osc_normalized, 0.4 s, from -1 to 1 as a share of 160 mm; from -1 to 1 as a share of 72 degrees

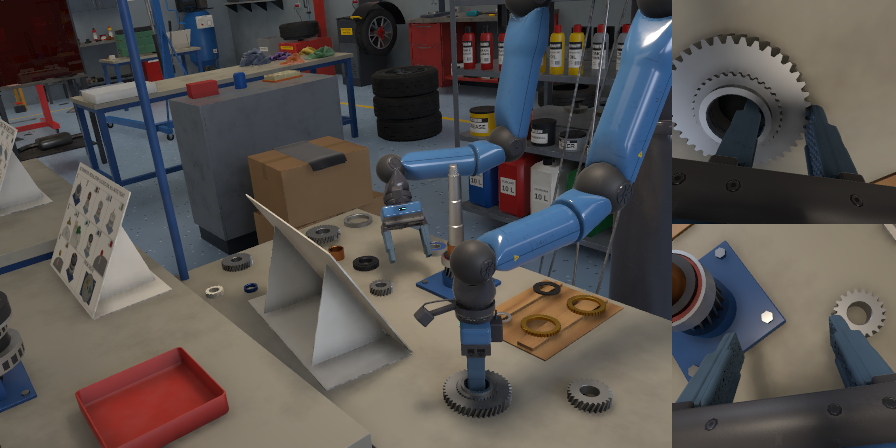R 481 -96 69, 10 62 -78, 99 -16 0, 78. L 544 321 17, 0 0 -100, -46 -89 0, 41. Base. Camera 987 1132 695, -24 -90 -37, -95 30 -11

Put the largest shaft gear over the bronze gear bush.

[0.000, 0.000, 0.000, 0.000, 0.000, 0.000, -0.66, -0.264, -0.143, -0.002, 0.000, 0.000, 0.000, 0.38, 0.000, 0.000, 0.000]
